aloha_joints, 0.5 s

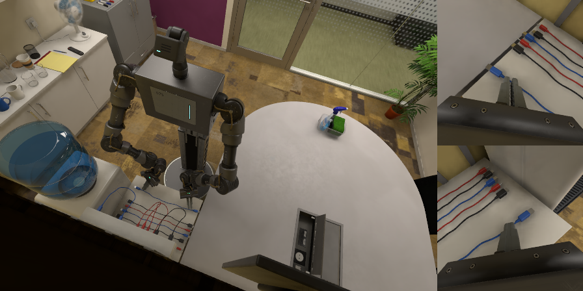R joints 37 13 -120 82 6 -90 137, 376 -147 781, 62 -34 -71, -48 -88 -1, 0. L joints 39 17 -123 85 13 -88 132, 381 178 782, 62 33 -71, 48 -88 0, 5. Torso joints 942. Base. Camera 702 331 2128, -52 -8 -85, -33 94 11
[0.673, 0.291, -2.147, 1.477, 0.231, -1.539, 2.302, 0.04, 0.648, 0.230, -2.092, 1.440, 0.102, -1.571, 2.385, 0.00, 0.942, 0.000, 0.000, 0.000]

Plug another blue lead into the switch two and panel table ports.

[0.548, 0.311, -1.830, 1.467, 0.258, -1.668, 2.223, 0.25, 0.529, 0.244, -1.785, 1.426, 0.140, -1.698, 2.307, 0.25, 0.942, 0.000, 0.000, 0.000]
